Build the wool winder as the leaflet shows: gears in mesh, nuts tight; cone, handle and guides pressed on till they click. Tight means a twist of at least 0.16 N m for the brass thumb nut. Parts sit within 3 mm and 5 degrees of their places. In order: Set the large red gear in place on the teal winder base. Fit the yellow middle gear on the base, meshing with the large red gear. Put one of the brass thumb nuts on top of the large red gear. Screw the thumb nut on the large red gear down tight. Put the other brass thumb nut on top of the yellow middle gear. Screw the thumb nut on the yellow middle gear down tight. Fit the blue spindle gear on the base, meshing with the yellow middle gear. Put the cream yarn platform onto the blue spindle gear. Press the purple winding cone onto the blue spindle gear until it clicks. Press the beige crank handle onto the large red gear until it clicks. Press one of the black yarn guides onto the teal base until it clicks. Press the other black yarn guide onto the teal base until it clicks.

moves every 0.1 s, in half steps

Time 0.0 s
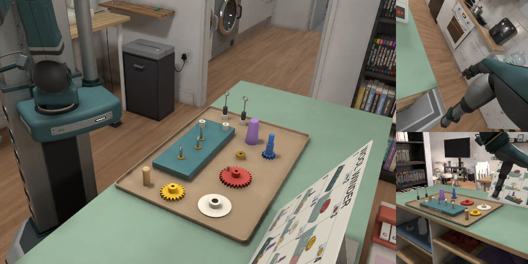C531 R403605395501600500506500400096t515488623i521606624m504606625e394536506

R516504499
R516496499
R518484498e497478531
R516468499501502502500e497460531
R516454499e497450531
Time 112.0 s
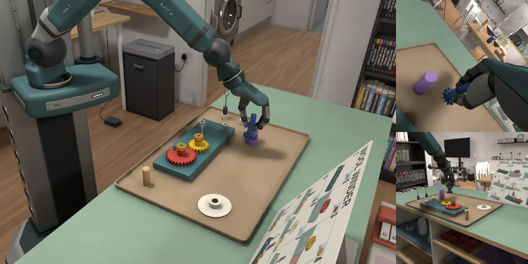C531 R544633483501600500596499471013t516531624i521561625m505558625e450536504

R394462505502500503500
R391468504
R392476506503502501500
R400486503
R415494500
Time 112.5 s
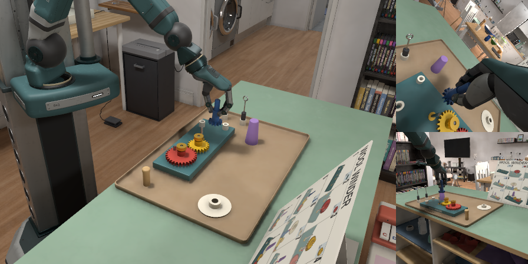C531 R518626488501600500595498469013t516531624i521561625m505558625e428521510

R438504494502500503500
R457510491
R477508487
hold
R498502482
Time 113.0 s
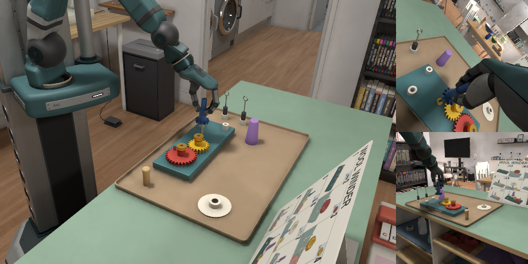C531 R511626490500600500595500469013t516531624i521561625m505558625e422518511

hold
R498504482
R496508483501500497500
R495514482500500493500
R495518482499500491500
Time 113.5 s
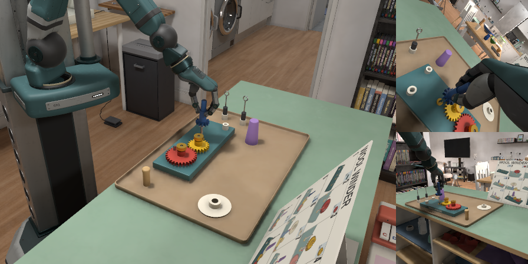C531 R511628490503600499595497469013t516531624i521561625m505558625e422518511

R493520483
R496518483501498497500
R496516483
R498514482
R498512482
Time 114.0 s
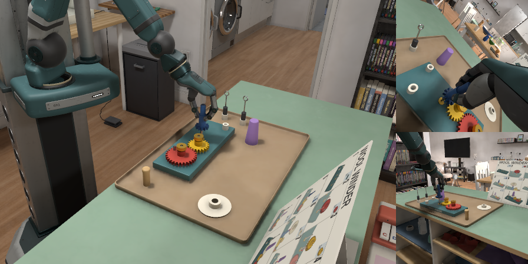C531 R511632490505600498595495469013t516531624i521561625m505558625e424519511

R498508482
hold
hold
hold
hold
R496502481502500499500
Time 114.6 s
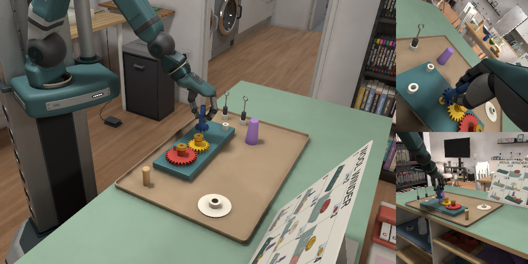C531 R511632490505600498595495469013t516531624i521561625m505558625e425519510

R495502482
hold
hold
hold
R498510482
R498520482
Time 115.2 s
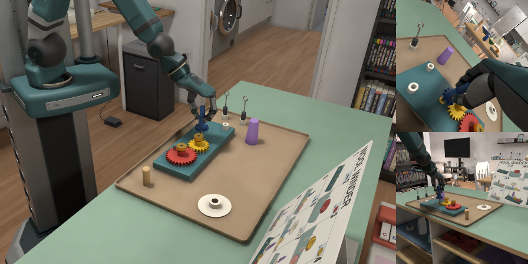C531 R510633489505600499595495468013t516531624i521561625m505558625e425519510

R498530482
R498534482
R498532482
R498530482
R498522482
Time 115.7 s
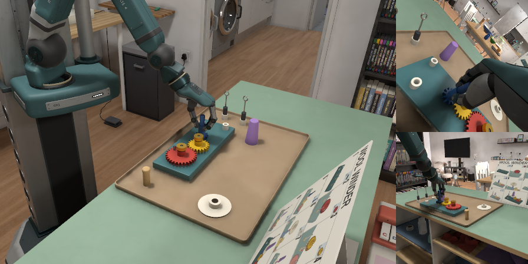C531 R511640489505600499595495468013t516531624i521561625m505558625e430522509

R496516483
R496510483
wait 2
Rt500506499i500496499m500498499
Rt500499500i500499500m500499500
Rt500498500i500502500m500502500
Rt500496500i500504500m500504500
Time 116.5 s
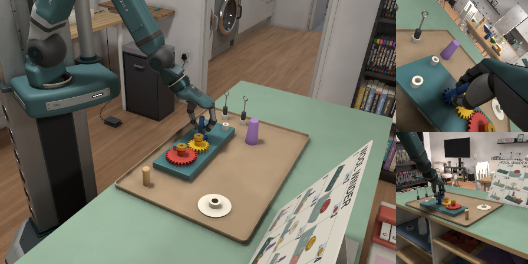C531 R510642489505600499595495468017t516529624i521563625m504560625e431522508

Rt500492500i500509500m500512500
Rm500512500
Rt500497500m500508500
Rm500502500
hold
hold
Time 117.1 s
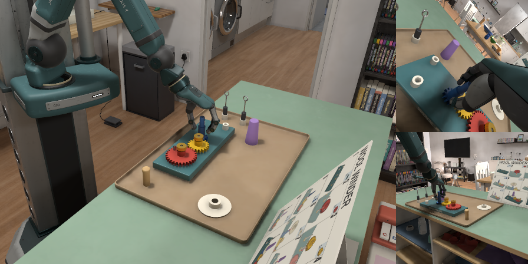C531 R510642489505600499595495468033t516523624i521571625m504571625e431522508

R498484482t499496500i500504500m500504500
R498462482
R497444475
R501440463500504500500t500498500
R505452433503510501500
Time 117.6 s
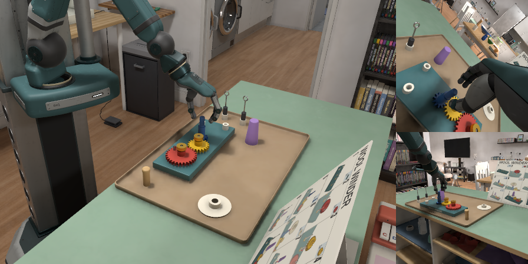C531 R511630487505600498594494467041t515519624i521575625m504575625e424519510

R506472406501514502500
R508496385501518502500
R510512374501520502500
R511522371502520503500
R509530372502518503500
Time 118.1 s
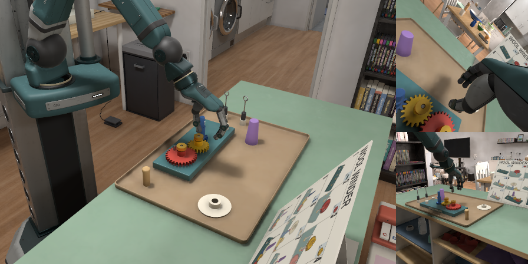C531 R514630461502600499587497451041t515519624i521575625m504575625e429522502

R509536372502516503500
R508540373501516502500
R507542376501516502500
R506544382501514502500
R507544393500512500500
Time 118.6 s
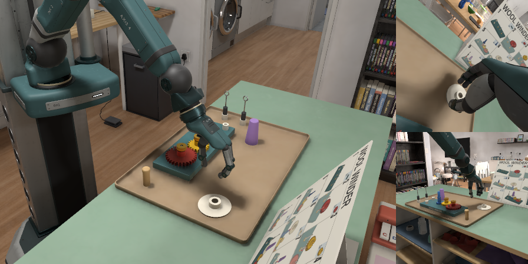C531 R517640433499600501579501439041t515519624i521575625m504575625e439534487

R507540408499510498500
R504532432499506498500
R500524451499504498500
R500514471
hold
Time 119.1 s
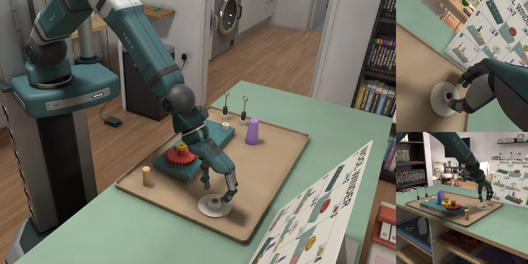C531 R518645421500600500576500435041t515519624i521575625m504575625e443542479

hold
hold
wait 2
R501502497
R500502500
R500504500
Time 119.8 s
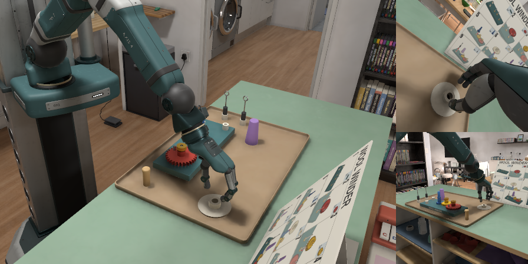C531 R518645422500600500576500435041t515519624i521575625m504575625e443542479

hold
hold
hold
R500512493
R500524493
R500536493
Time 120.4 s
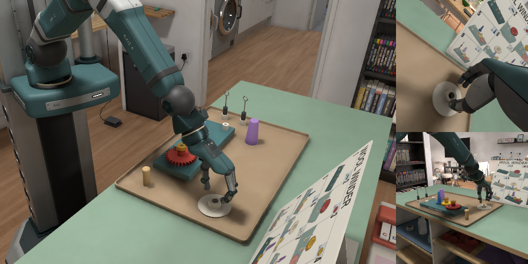C531 R518647422500600500576500436041t515519624i521575625m504575625e444543478

R498542494
R498536494
R500526493
R500514493
hold
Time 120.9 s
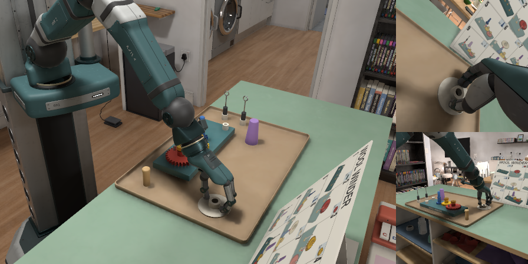C531 R518654422500600500576500436041t515519624i521575625m504575625e446546477

hold
Rt500505500i500495500m500495500
hold
Rt500505500i500495500m500495500
Rt500504500i500495500m500495500
Rt500504500i500495500m500495500
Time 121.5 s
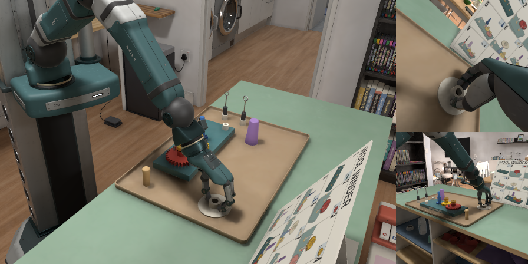C531 R518654422500600500576500436030t515524624i521569625m504569625e446546477

Rt500504500i500495500m500495500
Rt500501500i500494500m500495500
Rt500499500i500499500m500495500
Rt500504499i500497499m500499499
Rt501511498i500495498m500500499
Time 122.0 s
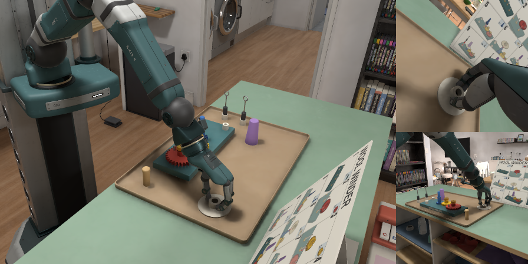C531 R518654422500600500576500436025t515524625i521565626m504563626e446546477

Rt501514497i500493498m500499499
Rt501511498i499494498
R498502494i499493498m500497499
R499490496501498502500
R498476501m500496499
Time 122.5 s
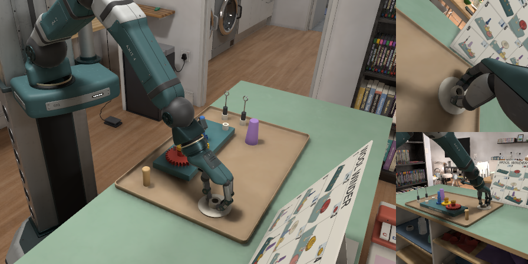C531 R518654422500600500577500436023t515527624i521565625m504564625e445546477

R496458519500496500500
R493448543500494500500t501511497i500492498
R491444564502490499500
R491446579502488499500t501512497
R490450584503486501500t501513496i499491497m500496498
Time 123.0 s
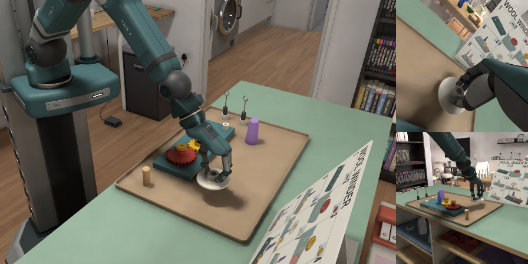C531 R517640436500600499580499441022t515527624i522565625m504564625e439534487

R488454588503486501500t501513497
R487458591503486501500
R489460593503484501500
R489464593503482501500
R489468593503482501500
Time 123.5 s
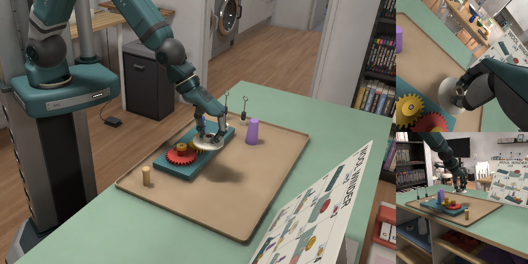C531 R514629461500600500587500452022t515527624i521564625m504564625e430523501

R489472593503482501500
R487476591503480501500
R488486581503482501500
R490494567503484501500
R494504548503486501500
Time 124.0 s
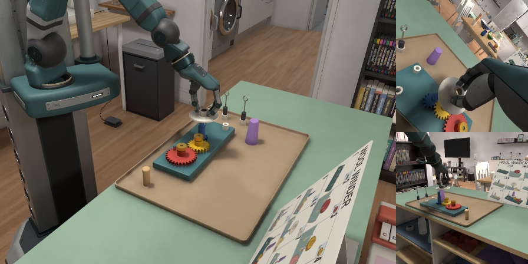C531 R511623485500600500594500465022t515527624i521564625m504564625e421517510

R496508527503490501500
R497508507
hold
hold
hold
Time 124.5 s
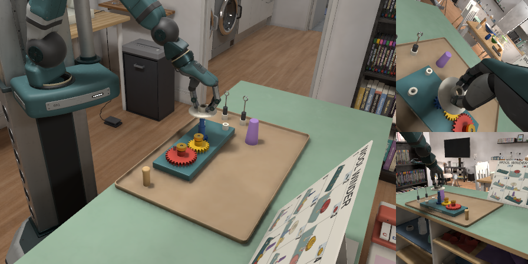C531 R511624491500600500595500469022t515527624i521564625m504564625e420517512

hold
hold
R498502480
R497502478
R496502476
hold
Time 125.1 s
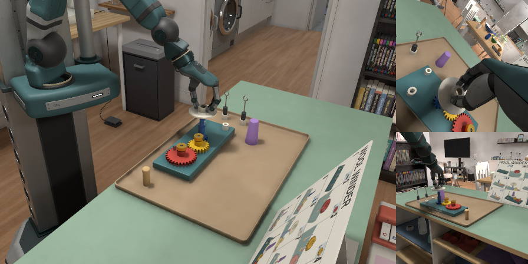C531 R511624490500600500595500469022t515527624i521564625m504564625e420517512

hold
hold
R498508482
R498514482502500499500
R498518482
R498520482
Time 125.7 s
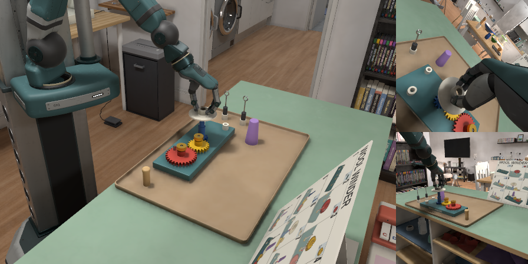C531 R511626490500600500595500468022t515527624i521564625m504564625e422518511

R498518482
R498514482
R496512483
R496512483
Rt500514496i500492498
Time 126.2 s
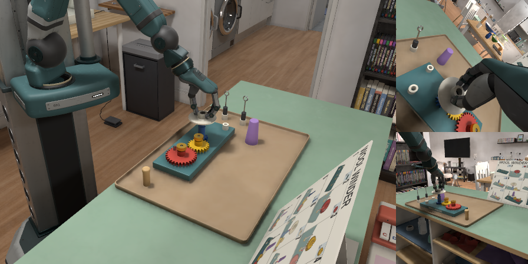C531 R511629490500600500595500468022t515527624i521564625m504564625e424518511

hold
hold
hold
hold
R498512482
R498522482
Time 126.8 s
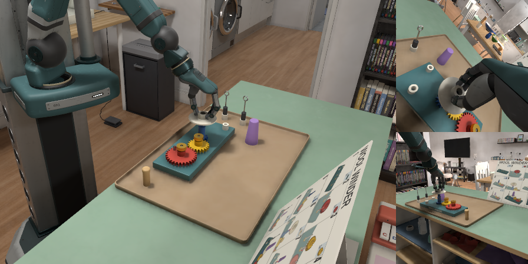C531 R511630490500600500595500468022t514527624i522565625m504564625e424519511

R498530482
R498530482
R498526482
R498518482
hold
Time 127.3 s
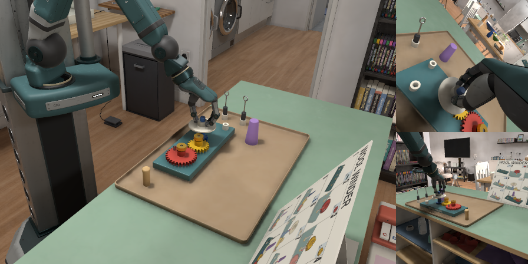C531 R511636490500600500595500468022t514527624i522565625m504564625e428521509

hold
Rt501510498i499493498m500497499
Rt500503500i500498500m500499500
Rt500499500i500501500m500501500
Rt500497500i500503500m500503500
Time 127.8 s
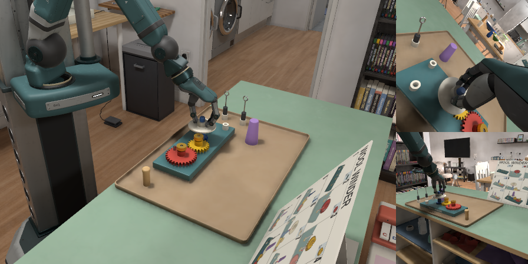C531 R511636490500600500595500468025t514525624i522566626m504565625e428521509

Rt500496500i500505500m500505500
Rt501491500i500510500m500510500
Rt501494500i500508500m500508500
Rt501497500i500504500
hold
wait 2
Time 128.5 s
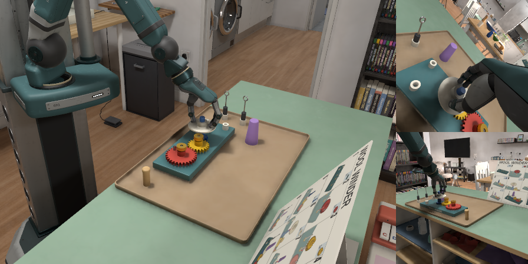C531 R511636489500600500595500468042t515518624i522575626m504575625e428521509

hold
R499492484t500498500i499502500m500502500
R501478484
R513462487502498499500
R529452490502496499500i500501500
R557458495501492502500
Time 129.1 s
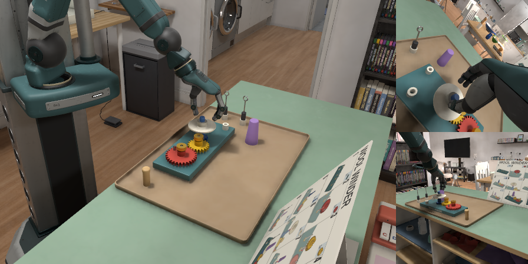C531 R514629490501600500595500469045t515517624i521577626m504577625e426519511

R578472500501490502500
R592492503502490499500
R595504505502490499500
R595516505502490499500
R590524504502490499500
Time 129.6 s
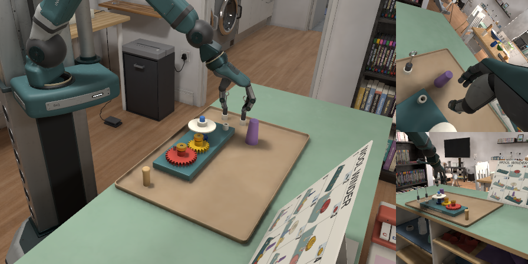C531 R537626495499600500597501477045t515517624i521577626m504577625e439526510

R578530500
R561530497501494497500
R542528493
R525522487
R511514485502498499500
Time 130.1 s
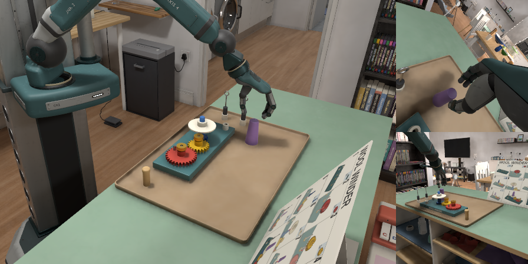C531 R551632498500600500598500481045t515517624i521577626m504577625e451536510

hold
hold
hold
R500510483
R500520483
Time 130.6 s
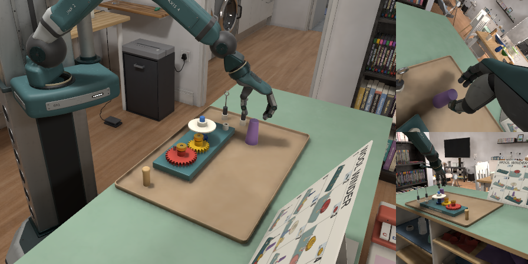C531 R552633498500600500598500481045t515517624i521577626m504577625e452536510

R500534483502500499500
R500544483
R500546483
R500542483
R499532484
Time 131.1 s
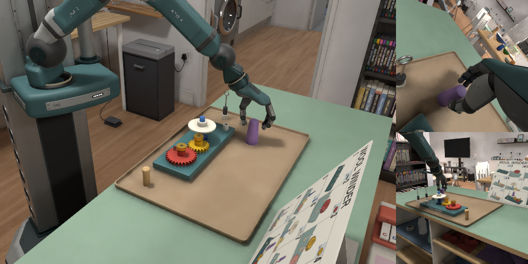C531 R552643498500600500598500481045t515517624i521577626m504577625e455540509

R499522484
hold
R500506483
hold
hold
Rt500505500i500495500m500495500
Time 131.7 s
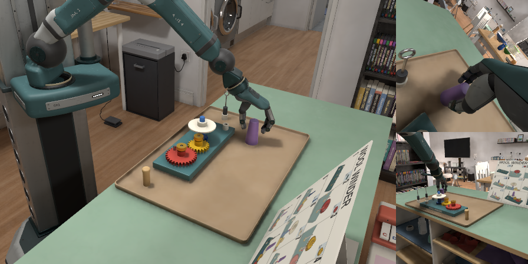C531 R552645498500600500598500481045t515517624i521577626m504577625e456541509

hold
Rt500505500i500494500m500495500
Rt500504500i500494500m500495500
Rt500504500i500494500m500495500
Rt500504500i500494500m500495500
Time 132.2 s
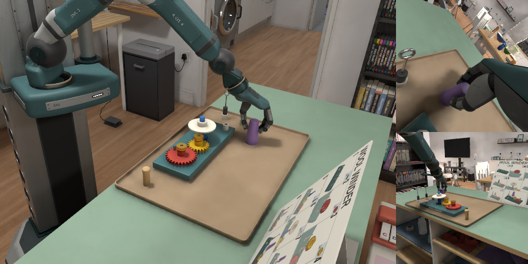C531 R552645498500600500598500481031t515523625i521568626m504569625e456541509

Rt500499500i500494500m500495500
Rt500499500i500499500m500495500
Rt500502499i500497499m501500500
Rt501511498i500494498m500500499
Rt501518496i500490497m500498498
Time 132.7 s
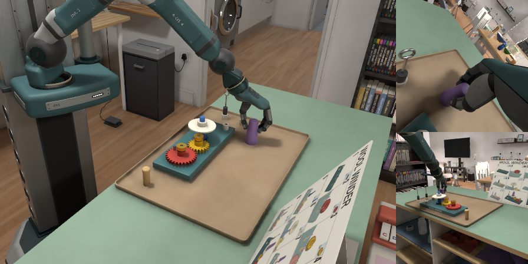C531 R552645498500600500598500481027t515523624i521565626m504566625e456541509

Rt501519496i500489497m500495498
R499500481i499488497
R498488482t502517496
R495474482i499487496
R481452479502500499500t503518496
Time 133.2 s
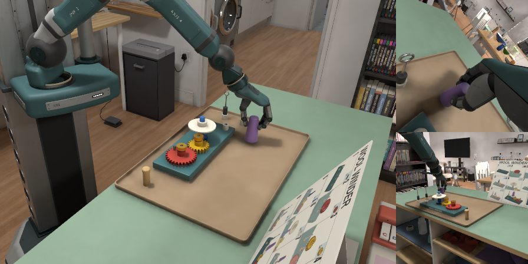C531 R551641498500600500598500481026t514525624i521565626m504566625e455540509

R463438474502502499500t503518495
R442430469503504501500
R429432467501504502500t502519495i499487496m500495498
R419436463501504502500
R412442463501506502500
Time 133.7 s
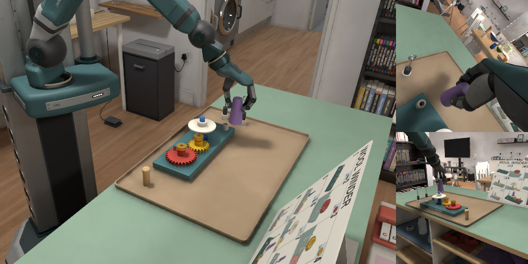C531 R537625495501600500597499477025t515525624i521565626m504565625e439526510

R409448463501506502500
R410456460501508502500
R416468463501508502500
R427480465501506502500
R447494469501504502500
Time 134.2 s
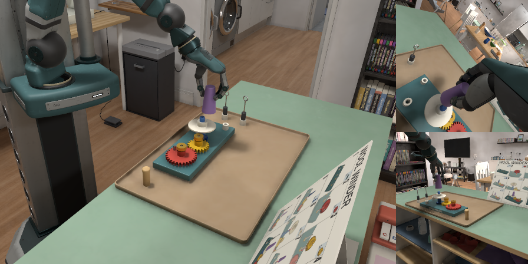C531 R514614491501600500596499470025t515525624i521565626m504565625e418516513

R464502472
R480506475501502502500
hold
hold
hold
R496508481504502499500
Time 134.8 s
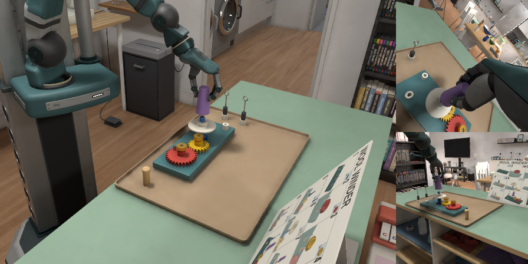C531 R511615490500600500595500469025t515525624i521565626m504565625e415515513

R496514481506506498500
R496518481506506498500
R496518481506506498500
R496516481
R496514481
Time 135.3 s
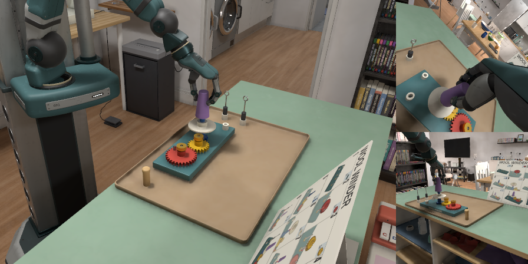C531 R511618490502600503593500464025t515525624i521565626m504565625e417516513

R498514482
R498512482
R498508482
hold
hold
R498504482t503522493i499484494m501494498
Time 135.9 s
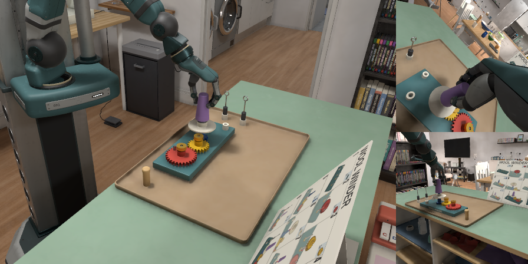C531 R511620490502600503593500464025t515525624i521565626m504565625e418516512

R498508482t504531489i499478492m501491497
R498510482t504532488i499478491
R496512483t504533488i498477491m500489496
R496512483
R498514482
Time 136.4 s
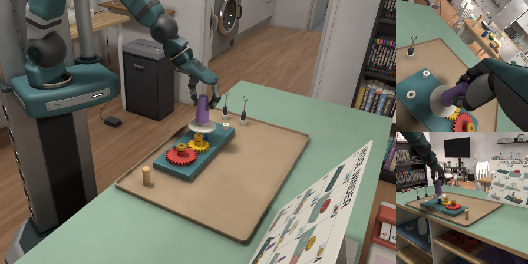C531 R511622490502600503593500464024t515525624i521565626m503565625e419517512

R498514482
R498518482
R498520482
R496524483
R495526482
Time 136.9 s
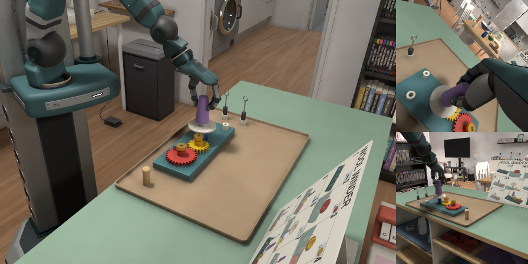C531 R511623490502600503593499464024t515525624i520565625m503564624e420517512

R495526482
hold
R496526483
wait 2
R496522481
R496516481
R496508483
